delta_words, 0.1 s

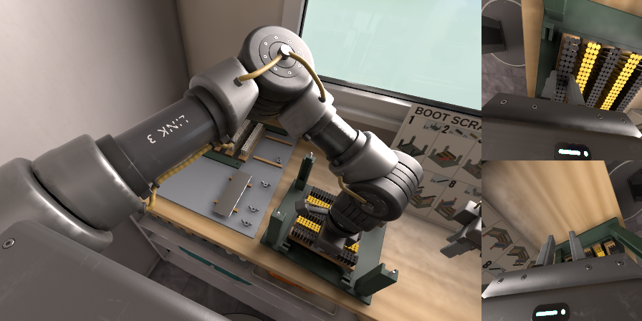R 449 485 182, 0 100 0, -75 0 -67, 28. L 194 564 219, -9 99 6, 52 0 85, 20. Base. Camera 631, 0 76 65, 100 0 0

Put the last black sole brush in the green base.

R right 0 L left 1 down 1 tipaway 0 close 20 B500500500
